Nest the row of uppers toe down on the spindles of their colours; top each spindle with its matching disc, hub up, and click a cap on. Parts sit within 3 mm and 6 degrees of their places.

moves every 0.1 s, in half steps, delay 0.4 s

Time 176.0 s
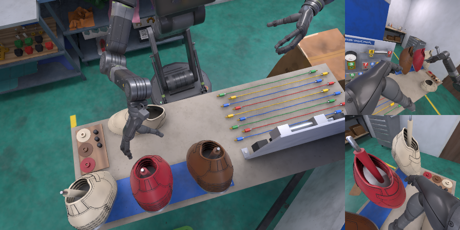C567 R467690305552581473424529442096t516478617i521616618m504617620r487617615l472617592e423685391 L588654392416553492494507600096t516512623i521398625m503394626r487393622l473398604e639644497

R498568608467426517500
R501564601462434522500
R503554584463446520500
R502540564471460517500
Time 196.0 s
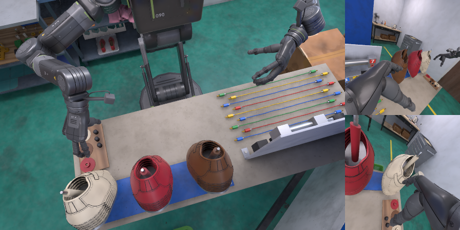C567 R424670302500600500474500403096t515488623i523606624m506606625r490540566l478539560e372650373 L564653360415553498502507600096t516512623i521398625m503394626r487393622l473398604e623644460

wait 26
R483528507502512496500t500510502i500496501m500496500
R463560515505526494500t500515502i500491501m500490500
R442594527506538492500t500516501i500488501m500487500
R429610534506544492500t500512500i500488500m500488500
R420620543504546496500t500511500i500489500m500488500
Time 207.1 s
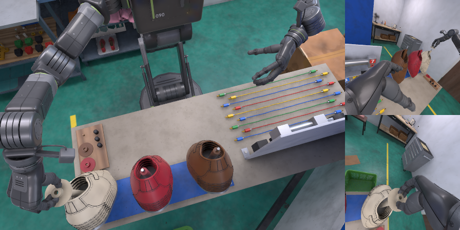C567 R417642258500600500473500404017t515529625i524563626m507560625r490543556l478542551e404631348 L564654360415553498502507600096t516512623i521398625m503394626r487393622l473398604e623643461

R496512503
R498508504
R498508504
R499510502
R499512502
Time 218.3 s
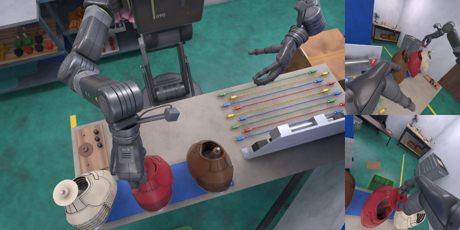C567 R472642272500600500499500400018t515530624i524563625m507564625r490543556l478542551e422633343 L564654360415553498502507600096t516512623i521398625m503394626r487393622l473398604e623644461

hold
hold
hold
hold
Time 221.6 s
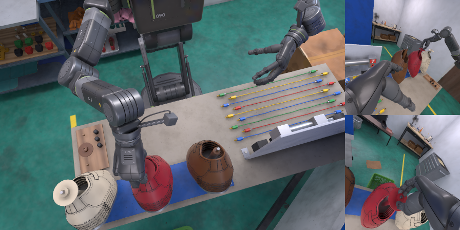C567 R471651273500600500499500400018t516530624i524563625m506563625r490543556l478542551e419640344 L564654360415553498502507600096t516512623i521398625m503394626r487393622l473398604e623644461

Rt499497500i500503500m500503500
Rt499496500i499503500m500503500
Rt499496500i499503500
hold
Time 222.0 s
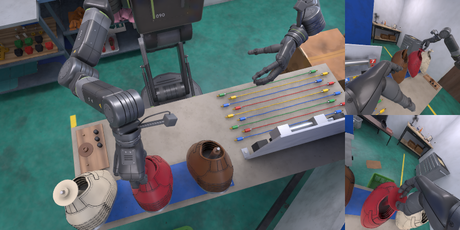C567 R471652273500600500499500400022t516528624i525566625m505565625r490543556l478542551e419640344 L564654360415553498502507600096t516512623i521398625m503394626r487393622l473398604e623644461

Ri500502500
hold
Rt500499500
hold
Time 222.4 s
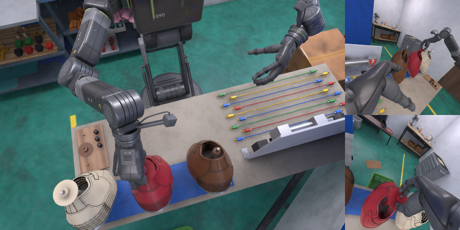C567 R471652273500600500499500400029t515524624i524569625m505568625r490543556l478542551e419640344 L564654360415553498502507600096t516512623i521398625m503394626r487393622l473398604e623644460

Ri501500500
hold
Ri501499500
R497494501t500498500i500502500m500503500r500499502l500499501
R497478501t500497500r500500504l501497503
R496458504t500496500i499504500m501504500r500499504l501498506
R489448521i499504500m501504500r500499503l501498505
R476454539500502496500r500497504l500500502
R452484548504506487500r500498504l500500502e438512516
R425522548509510478500m500501500r500499504
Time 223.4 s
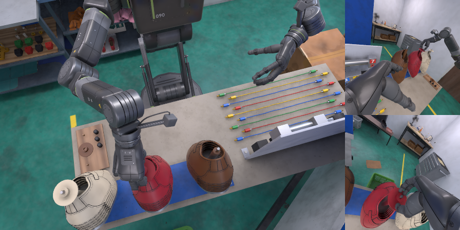C567 R471650273500600500499500400034t515522624i524571625m506570625r490543559l478540553e419638344 L564654360415553498502507600096t516512623i521398625m503394626r487393622l473398604e623644461

R403564543511516474500l501499502
R395594537512522475500r500500502l500500502
R394610534512526479500
R399612532512528486500l500500501
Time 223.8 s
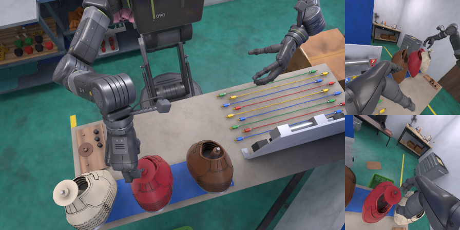C567 R465644280506600501497501400039t515520624i524575625m506574625r490540564l478539557e409640347 L564654360415553498502507600096t516512623i521398625m503394626r487393622l473398604e623644461

R399614532511530492500
R401614533508530497500
R403612534505530503500
R403614534505530507500
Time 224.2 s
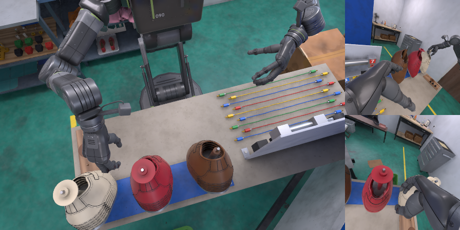C567 R446662287522597506482510402040t515520624i524575625m506574625r490540566l478539559e390654359 L564653360415553498502507600096t516512623i521398625m503394626r487393622l473398604e623644461

R404612535504530511500e444502568
R403614537504530515500e452496561
R404610540502528519500e458494557
R403610541501528521500e465494552
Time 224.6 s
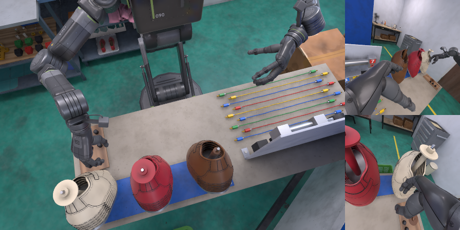C567 R427685294525597506463515408040t515520624i524575625m506574625r490540566l478539559e375660374 L564653360415553498502507600096t516512623i521398625m503394626r487393622l473398604e623644461

R403608546498528521500
R408602546496526521500
R421586541496520518500
R437566531496514516500
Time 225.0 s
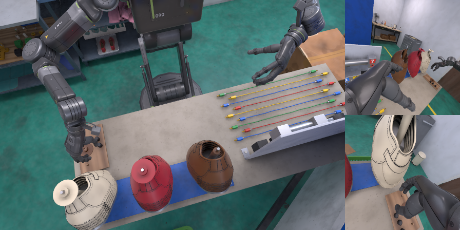C567 R407707301516599504444512418040t515520624i524575625m506574625r490540566l478539559e367659386 L564653360415553498502507600096t516512623i521398625m503394626r487393622l473398604e623644461

R464538518497508510500
R487514507
R500500500
hold
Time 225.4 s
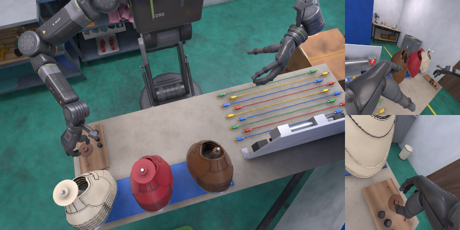C567 R390727309503600500431503428040t515520624i524575625m506574625r490540566l478539559e363659392 L564653360415553498502507600096t516512623i521398625m503394626r487393622l473398604e623643461

hold
hold
hold
R504498497
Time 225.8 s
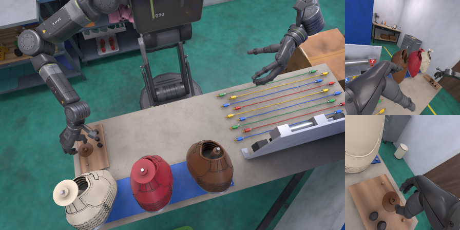C567 R386730311500600500429500430040t515520624i524575625m506574625r490540566l478539559e363659393 L564653360415553498502507600096t516512623i521398625m503394626r487393622l473398604e623643461

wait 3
R502526501
R504550502
R504556502
R500542500
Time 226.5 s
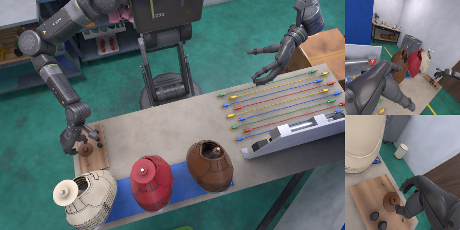C567 R387730310500600500429500430040t515520624i524575625m506574625r490540566l478539559e363659393 L564653360415553498502507600096t516512623i521398625m503394626r487393622l473398604e623643461

R500528500
R500516500t500502500i500498500m500498500
Rt500504500i500496500m500495500
hold
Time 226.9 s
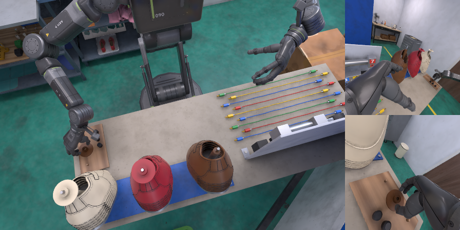C567 R387738310500600500429500430040t515520624i524575625m506574625r490540566l478539559e366664392 L564653360415553498502507600096t516512623i521398625m503394626r487393622l473398604e623643461

Ri500496500m500495500
Rt500503500i500496500m500495500
Ri500496500m500495500
Rt500503500i500496500m500495500
